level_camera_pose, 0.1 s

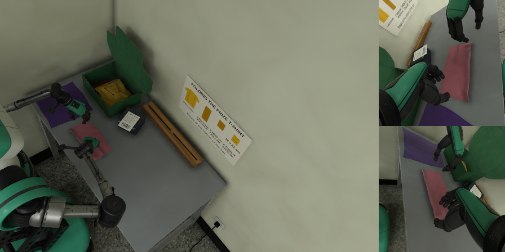R -243 1448 735, 0 100 -4, 0 4 100, 40, tips 15 19 124, 21 74 126, 4 74 125, -13 74 122, -28 77 109. L -322 1441 915, -5 100 1, -99 -5 16, 40, tips 15 -19 124, 21 -74 125, 4 -75 125, -13 -75 122, -27 -76 109. Base. Camera 1534, 16 82 54, 98 -19 0
R439862434500600496500504600040t500500500i500500500m500500500r500500500l500500500 L420860479495600501401495516040t500500500i500500500m500500500r500500500l500500500 B500500500

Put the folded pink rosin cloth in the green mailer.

R439862435501600497495503600040m500501500r500499500l500499500 L422861479495600502402495520040
